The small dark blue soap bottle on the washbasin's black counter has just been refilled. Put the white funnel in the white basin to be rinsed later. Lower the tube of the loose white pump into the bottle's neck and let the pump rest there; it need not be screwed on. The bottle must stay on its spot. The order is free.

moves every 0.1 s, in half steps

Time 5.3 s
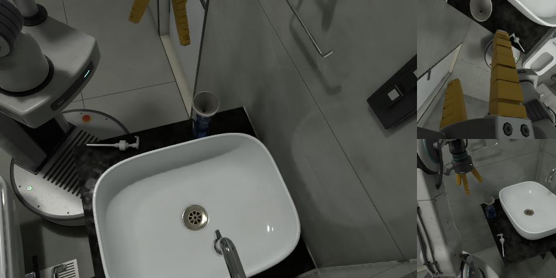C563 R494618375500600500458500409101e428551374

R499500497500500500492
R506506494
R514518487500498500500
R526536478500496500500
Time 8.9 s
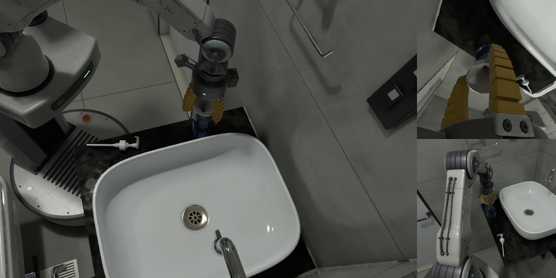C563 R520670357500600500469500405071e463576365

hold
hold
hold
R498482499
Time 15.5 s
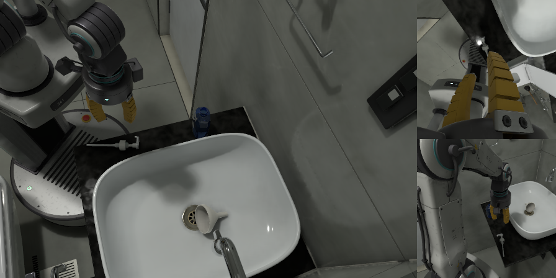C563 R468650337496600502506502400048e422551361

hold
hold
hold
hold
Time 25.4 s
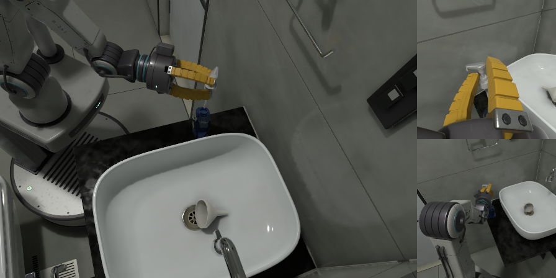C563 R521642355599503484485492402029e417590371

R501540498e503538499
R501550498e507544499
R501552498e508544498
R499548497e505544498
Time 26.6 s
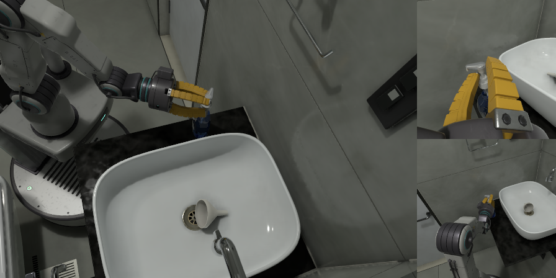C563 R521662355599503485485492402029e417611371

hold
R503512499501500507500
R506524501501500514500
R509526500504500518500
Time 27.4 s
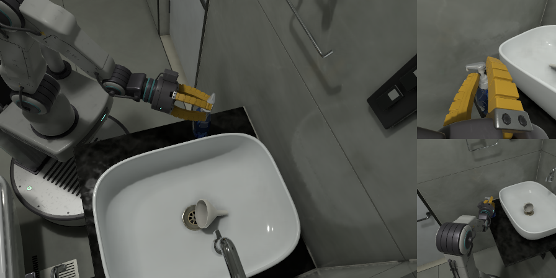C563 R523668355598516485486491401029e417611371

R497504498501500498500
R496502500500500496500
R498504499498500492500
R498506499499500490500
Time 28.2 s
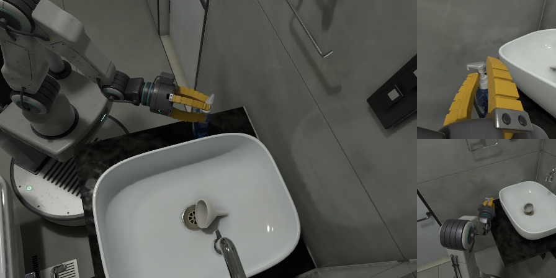C563 R522669355599507485486492401029e421612370

R499510497499500497500
R498514499498500495510
hold
hold
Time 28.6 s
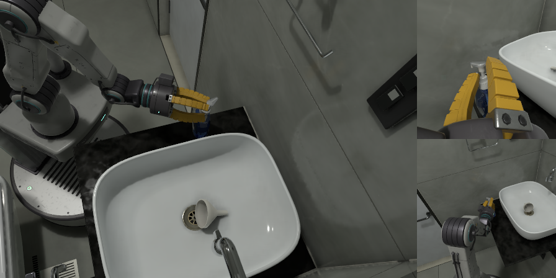C563 R522669355599504485485492401028e424613370

R498512499499500502500
hold
hold
hold
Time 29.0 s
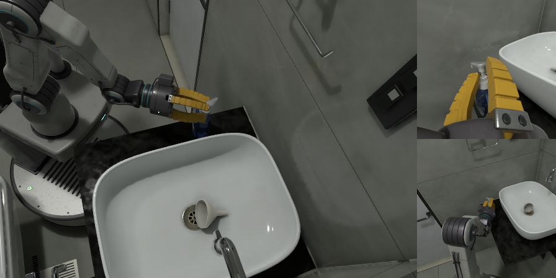C563 R522669355599503485485492401030e424613370

hold
hold
hold
hold
R494500499502500505500
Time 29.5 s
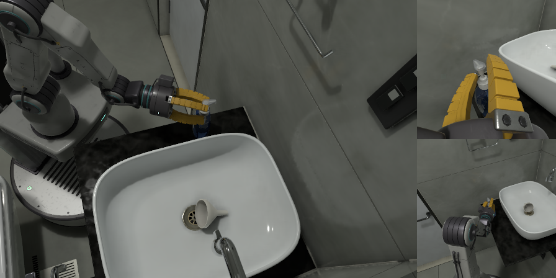C563 R522671355599505485485491401038e424613370

R486500501501500510500
R478500502502500513500
R473502503505500516500
R469500503504500521500
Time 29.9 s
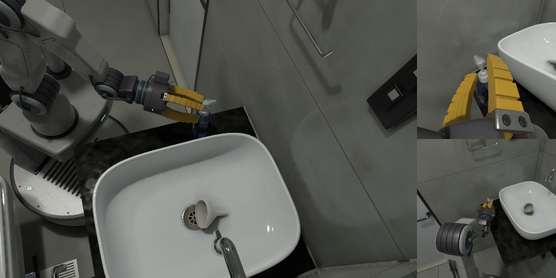C563 R517671356598515485486492401038e417611371

R464496503503500523500
R461480503504500525500
R460462505505500528500
R456446505506500531500
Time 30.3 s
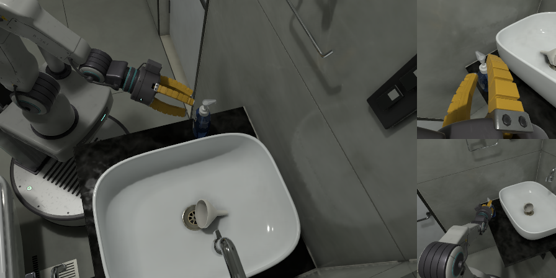C563 R508665357593534486488492401038e399609374

R453440506506500533527
R454442504505500532500
R461452503503500527500
R473468503503500520500
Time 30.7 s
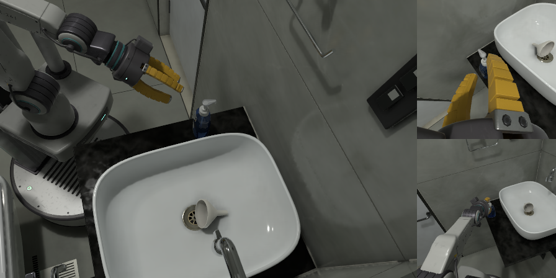C563 R499653358584552487489493401044e384610376

R484482500502500513500
R494492499
R499498497501500503500
R501502498
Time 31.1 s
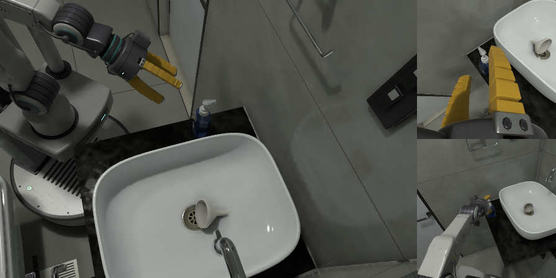C563 R498651359582556487490493401066e382611376

hold
hold
hold
hold
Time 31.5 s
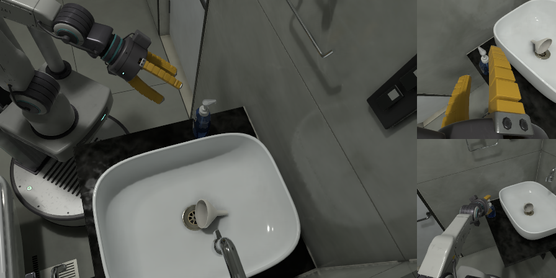C563 R498652359582556487490493401066e382611376

hold
hold
hold
hold
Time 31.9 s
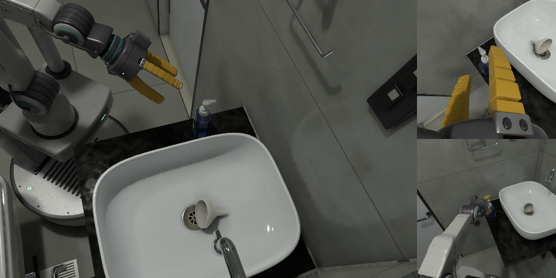C563 R498652359582556487490493401066e382611376

done
